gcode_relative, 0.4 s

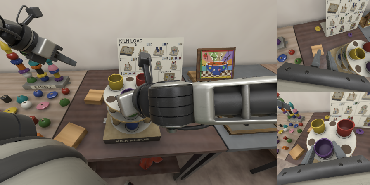R 314 205 221, 40 68 -61, 86 -50 0, 54. L 301 467 276, 64 3 -77, 5 -100 0, 19. Base. Head 32 43. Camera 111 44 473, 63 39 -68, 53 -85 0

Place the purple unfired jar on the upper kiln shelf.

T1 G91 G1 X0.0 Y0.0 Z0.0 A0.0 B0.0 C0.0 S71.1
